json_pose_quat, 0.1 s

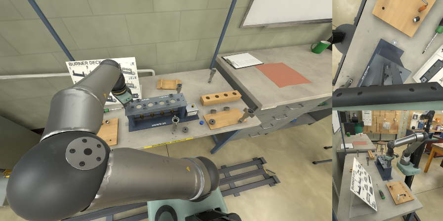R 412 261 168, 0 0 -100, 83 56 0, 14. Base. Camera 5 135 635, 59 -12 -80, -20 -98 0
{"arm": {"position": [0.412, 0.261, 0.168], "rotation": [0.001, -0.469, -0.883, 0.000], "gripper": 0.014}, "base": [0.000, 0.000, 0.000]}

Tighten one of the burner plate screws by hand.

{"arm": {"position": [0.412, 0.261, 0.169], "rotation": [0.001, -0.265, -0.964, 0.000]}}
